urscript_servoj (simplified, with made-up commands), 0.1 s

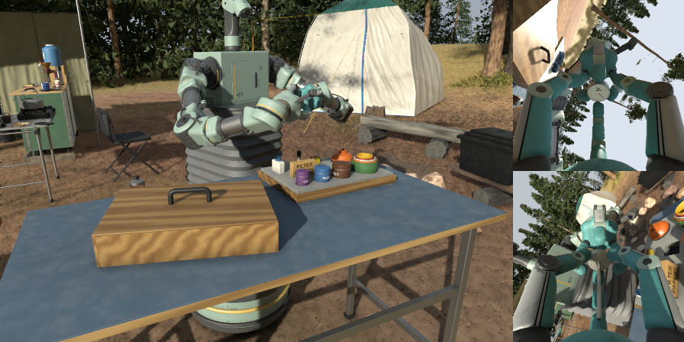R joints 57 38 -37 72 -73 116 -110, 494 -159 306, -34 94 0, -1 0 -100, 26, tips 0 -20 146, 19 11 146, -19 11 146. L joints 58 23 -63 117 -150 31 80, 489 -144 305, 35 -94 0, 82 30 49, 48, tips 0 32 147, 27 -16 147, -27 -16 147. Torso joints 356. Base. Camera 1194 -1056 462, -67 67 -32, 72 70 -2
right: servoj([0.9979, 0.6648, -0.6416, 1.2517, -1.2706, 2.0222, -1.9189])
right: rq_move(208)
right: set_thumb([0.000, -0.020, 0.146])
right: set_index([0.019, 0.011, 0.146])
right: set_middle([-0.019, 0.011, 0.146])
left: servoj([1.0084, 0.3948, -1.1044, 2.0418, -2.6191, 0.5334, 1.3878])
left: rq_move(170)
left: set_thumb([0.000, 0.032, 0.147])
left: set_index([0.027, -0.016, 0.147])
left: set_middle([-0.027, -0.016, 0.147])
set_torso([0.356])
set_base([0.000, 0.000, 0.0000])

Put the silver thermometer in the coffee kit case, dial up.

right: rq_move(234)
right: set_thumb([0.000, -0.007, 0.140])
right: set_index([0.003, 0.001, 0.138])
right: set_middle([-0.003, 0.001, 0.137])
left: servoj([1.0074, 0.3966, -1.1039, 2.0437, -2.6192, 0.5335, 1.3877])
left: rq_move(171)
left: set_thumb([0.000, 0.030, 0.147])
left: set_index([0.025, -0.015, 0.147])
left: set_middle([-0.025, -0.015, 0.147])
set_base([0.000, 0.000, -0.0005])
